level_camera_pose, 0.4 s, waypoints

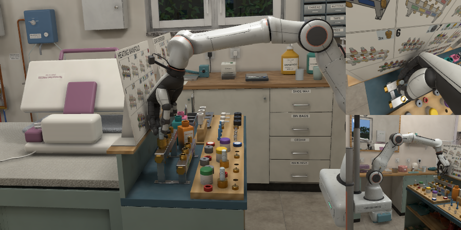R -61 394 1344, 0 92 -40, -53 34 78, 16, tips 21 48 176, 33 85 178, 9 86 178, -14 58 92, -30 55 83. Base. Camera 1435, -1 25 97, 100 5 0
R485598586500592460447534578016t500500500i500500500m500500500r500500500l500500500 B500500500

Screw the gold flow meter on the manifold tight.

R485599586490592461469534589000t501512496i499494498m500493497r500500499l500501500
